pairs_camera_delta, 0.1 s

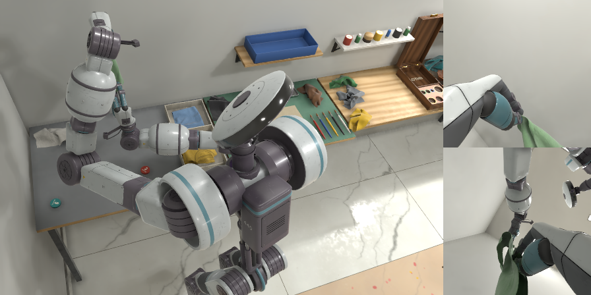R -430 -243 1528, -24 -96 -13, 35 4 -94, 0, tips 23 52 154, 31 67 156, 5 58 153. L -420 -388 1357, -27 16 95, 27 96 -8, 0, tips 20 -49 154, 30 -64 155, 4 -58 153. Base. Camera 1531, 10 -61 -78

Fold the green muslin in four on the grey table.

R: position x=+1 y=+1 z=+2 rotation rx=-3.3 ry=+0.5 rz=-3.2 grip=+1 thumb thumb_x=+3 thumb_y=+33 thumb_z=-15 index index_x=-2 index_y=-25 index_z=-11 middle middle_x=+1 middle_y=-8 middle_z=-4 | L: position x=-7 y=+6 z=+3 thumb thumb_x=+5 thumb_y=-33 thumb_z=-15 index index_x=-1 index_y=+24 index_z=-11 middle middle_x=+2 middle_y=+8 middle_z=-4 | base forward=+0 left=+0 turn_left=+0.0
